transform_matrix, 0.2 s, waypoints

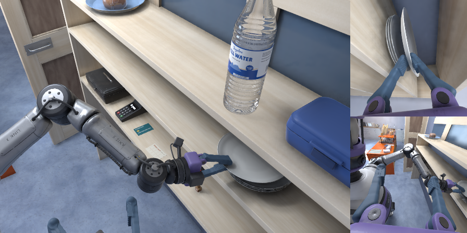R 283 -150 275, 14 97 -18, 97 -17 -17, 100. L 659 -68 63, 95 -27 -15, 14 -5 99, 3. Camera 243 -408 683, 44 61 -66, 82 -58 1
right matrix: 0.192 0.971 0.139 0.283 0.149 -0.169 0.974 -0.150 0.970 -0.166 -0.177 0.275; gripper: 0.100
left matrix: 0.279 0.143 0.949 0.659 0.960 -0.053 -0.275 -0.068 0.011 0.988 -0.152 0.063; gripper: 0.003

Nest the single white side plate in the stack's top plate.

left matrix: 0.274 0.189 0.943 0.658 0.962 -0.060 -0.268 -0.070 0.006 0.980 -0.198 0.049; gripper: 0.000
